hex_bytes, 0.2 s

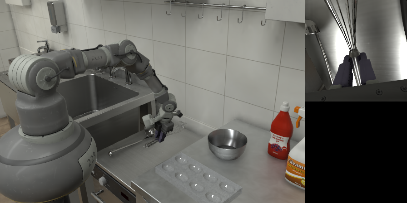R -4 781 1269, -22 95 21, 64 30 -71, 19. Camera 1586, -2 42 91, 100 5 0

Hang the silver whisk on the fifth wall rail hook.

7E27D05D277186AA55FFE
